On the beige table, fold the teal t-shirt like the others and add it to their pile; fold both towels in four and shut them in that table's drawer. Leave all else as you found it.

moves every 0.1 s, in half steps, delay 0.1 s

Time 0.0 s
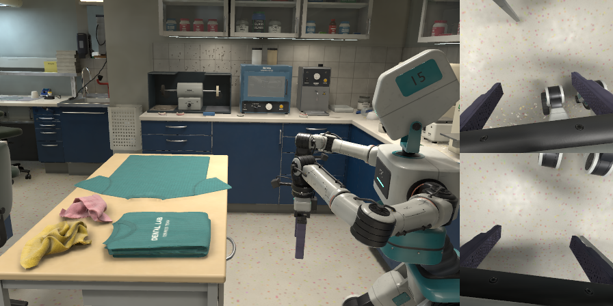C515 R575653610500600500484500401128e614602672 L558651520500600500515500599128e586598452

hold
R508504510 L506504490
R522508524 L515510476
R533512536 L523514464
R539516545 L529518455
R545518554 L533520447
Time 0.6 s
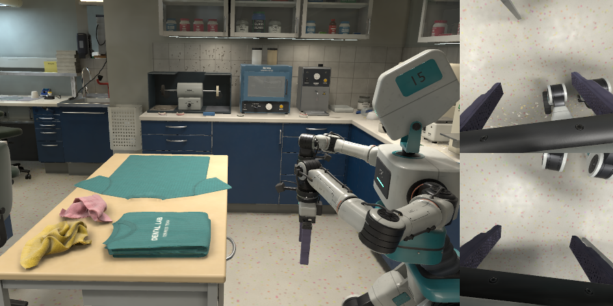C515 R580655616500600500484500401128e619603677 L561653514500600500515500599128e589599447

R550520557 L535522445
R552522560 L538524442
R553522564 L539526438
R556522565 L541524435
R555524563 L541526436
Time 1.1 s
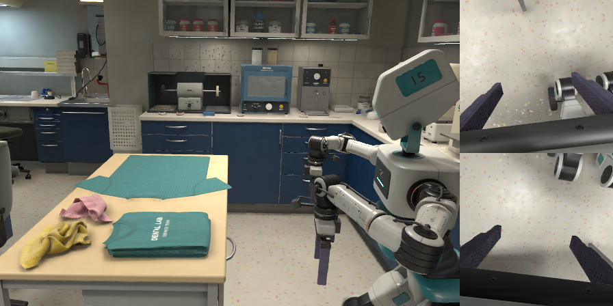C515 R594661633500600500484500401128e639606689 L572660498500600500515500599128e604603433

R555522563 L539526438
R553520562 L538524440
R550520557 L534522443
R545520554 L533520447
R539516547 L529518455
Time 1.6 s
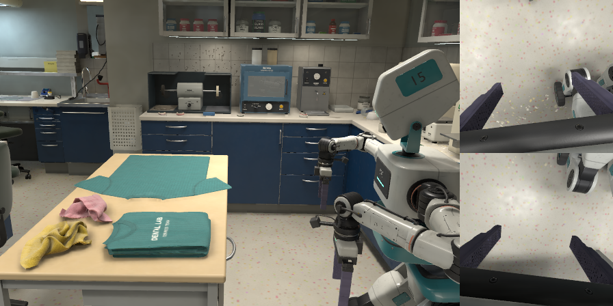C515 R609667649500600500484500401128e667605694 L582666481500600500515500599128e626605422

R535512539 L524516462
R523510528 L517510474
R509504512
L500502498
hold
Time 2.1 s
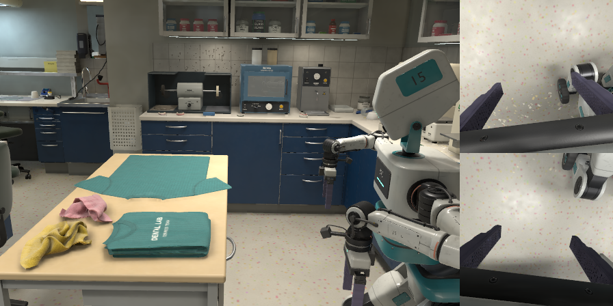C515 R615669657500600500484500401128e681603692 L587669474500600500515500599128e639604420

L500500500
R500498500 L500496500
R500490500e500492500 L500488500e500492500
R500478500e500480500 L500478500e500478500
R500468500e500468500 L500468500e500468500
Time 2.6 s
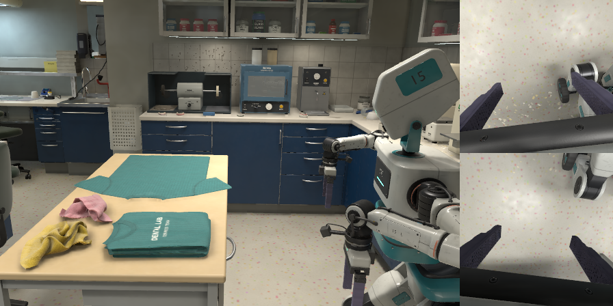C515 R615667657500600500484500401128e681603692 L587667474500600500515500599128e639603420

R500460500e500464500 L500460500e498466500
R502456500e498466500 L500456500e498466500
R500460500e500466500 L500460500e498466500
R500466498e500466500 L500466500e500466500
R500468500e500466500 L500468500e500466500
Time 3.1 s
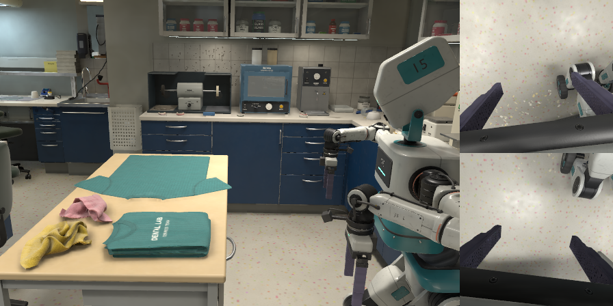C515 R615656657500600500484500401128e681593692 L587656474500600500515500599128e639594420

R500468500e500466500 L500468500e500466500
R500466500e500466500 L500466500e500466500
R500466500e500466500 L500466500e500466500
R500466500e500466500 L500466500e500466500
R500466500e500466500 L500466500e500466500
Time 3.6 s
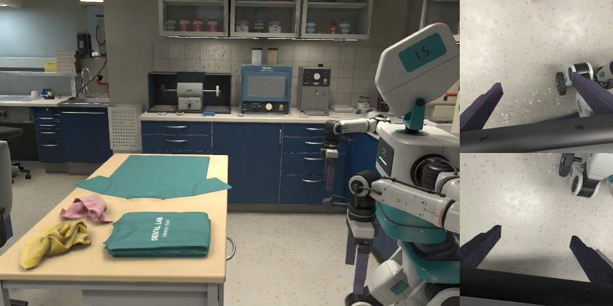C515 R615647657500600500484500401128e681584692 L587647474500600500515500599128e639585420

R500464500e500466500 L500464500e500466500
R500468500e500466500 L500468500e500466500
R500468500e500466500 L500468500e500466500
R500466500e500466500 L500466500e500466500
R500466500e500466500 L500466500e500466500
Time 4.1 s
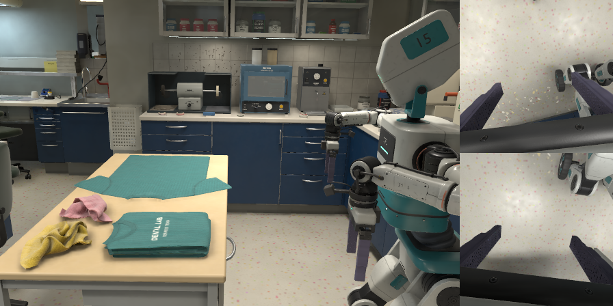C515 R615637657500600500484500401128e681573692 L587637474500600500515500599128e639573420

R500468500e500466500 L500468500e500466500
R500466500e500466500 L500466500e500466500
R500466500e500466500 L500466500e500466500
R500466500e500466500 L500466500e500466500
R500468500e500466500 L500468500e500466500
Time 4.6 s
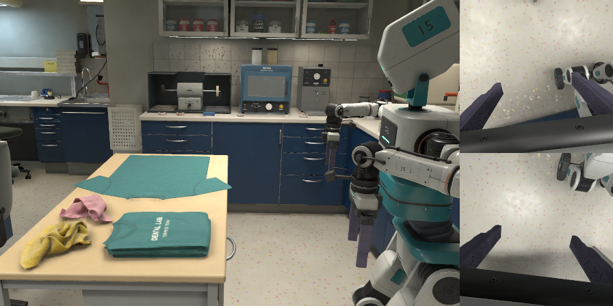C515 R615628657500600500484500401128e681565692 L586628474500600500515500599128e639566420

R500468500e500466500 L500468500e500466500
R500466500e500466500 L500466500e500466500
R500472500e500466500 L500470500e500466500
R500482500e500470500 L500482500e500470500
R500492500 L500494500
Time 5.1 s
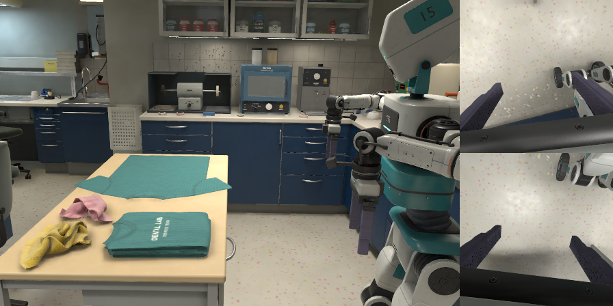C515 R615620657500600500484500401128e681556692 L587620474500600500515500599128e639556420

R500498500
hold
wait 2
E498501
E485511
E467525
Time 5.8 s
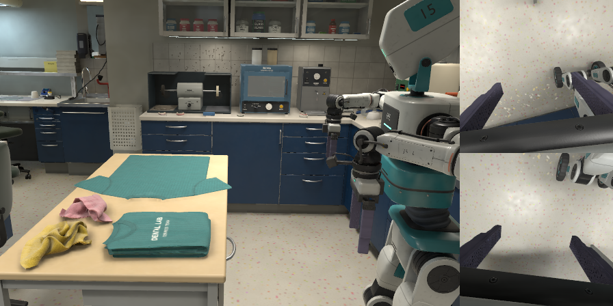C515 R615619657500600500484500401128e681554692 L587619474500600500515500599128e639555420

E457533
E464527
hold
hold
hold
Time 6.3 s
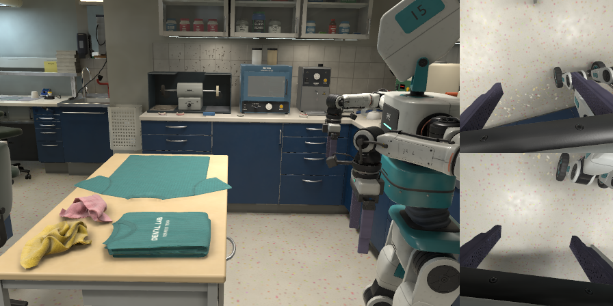C515 R615619657500600500484500401128e681554692 L586619474500600500515500599128e639555420

hold
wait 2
E501501
E507515
E521543
E536574
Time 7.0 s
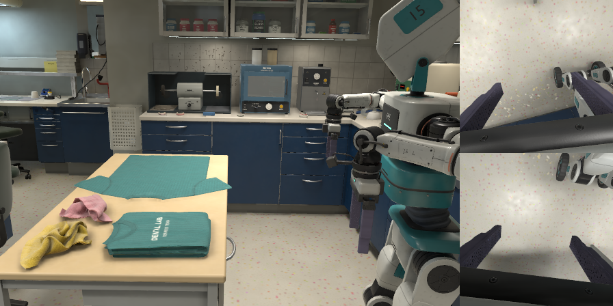C515 R615619657500600500484500401128e681554692 L587619474500600500515500599128e639555420

E545594
E545593
E534570
hold
hold
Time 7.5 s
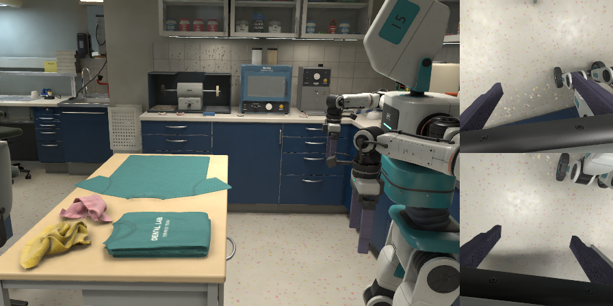C515 R615619657500600500484500401128e681554692 L586619474500600500515500599128e639555420

hold
hold
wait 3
E500492
E500469
E500441
